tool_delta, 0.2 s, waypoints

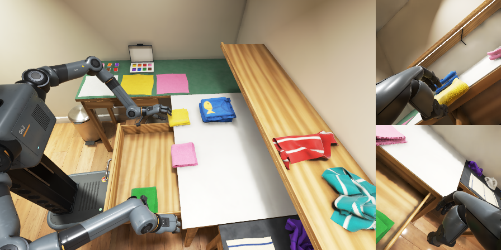R -56 917 175, -17 99 -2, 98 17 13, 55, tips 17 11 123, 27 82 125, 6 83 124, -16 82 121. L -92 888 808, 78 62 11, -62 78 -9, 44, tips 17 -16 123, 26 -77 124, 6 -78 125, -13 -40 67. Base. Camera 1721, 4 77 64, 100 -5 0

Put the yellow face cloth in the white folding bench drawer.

R500500500500500500499t500500500i500500500m500500500r500501501 L500500501500500500501t499501500i500500500m500501500r500500500 B500500500
